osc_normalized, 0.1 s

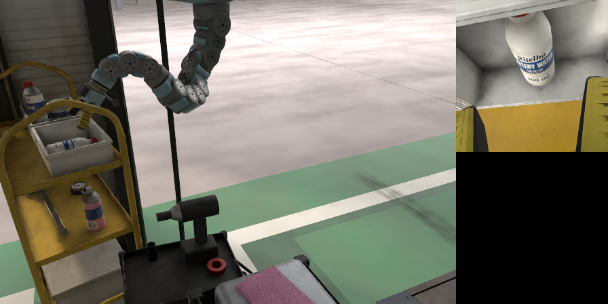R 211 -661 1115, -13 -65 -75, 99 -3 -14, 92. Base. Camera 1531 -939 1590, -73 52 -44, 59 81 -2

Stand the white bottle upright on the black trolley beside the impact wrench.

[-0.005, -0.021, -0.010, 0.025, -0.008, 0.014, -1.00, 0.000, 0.000, 0.000]
